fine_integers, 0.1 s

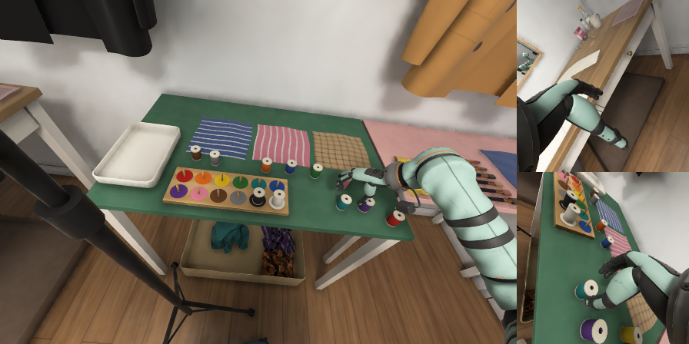R 437 -409 64, 0 0 -100, 93 38 0, 47, tips 12 9 105, 18 69 105, 4 70 106. L 432 528 167, 0 0 -100, -71 -70 0, 81, tips 13 10 103, 18 -89 104, 3 -89 105. Base. Head -20 32. Camera 239 -30 487, 59 -29 -75, -32 -94 11
43734,-40878,6417,-17490,-26090,46,4746,1227,931,10458,1800,6904,10548,378,6969,10553,43168,52822,16707,28974,-12056,61,8060,1270,1031,10332,1783,-8900,10427,341,-8949,10526,0,0,0,-3475,5585

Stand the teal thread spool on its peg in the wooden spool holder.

43776,-40855,5873,-17489,-26090,57,4759,1236,885,10460,1796,6924,10549,383,6954,10552,43162,52842,16696,28971,-12054,65,8060,1269,1031,10332,1783,-8900,10427,341,-8949,10526,1,5,3,-3464,5604
